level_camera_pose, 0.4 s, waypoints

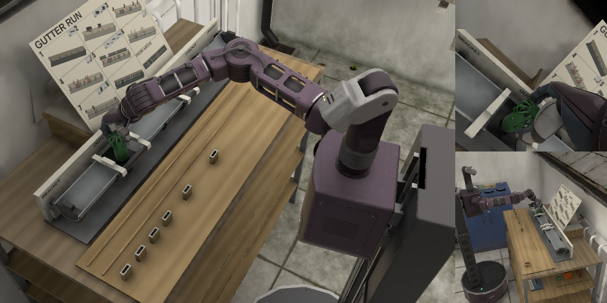R -283 965 885, 0 100 0, -87 0 49, 47, tips 12 8 104, 20 67 105, 5 68 105, -8 36 47, -18 35 43. Base. Camera 1116, 1 75 66, 100 -2 0
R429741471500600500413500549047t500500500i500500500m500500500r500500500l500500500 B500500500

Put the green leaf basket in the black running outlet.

R429743471501600500413501549032t502516499i499493499m500491498
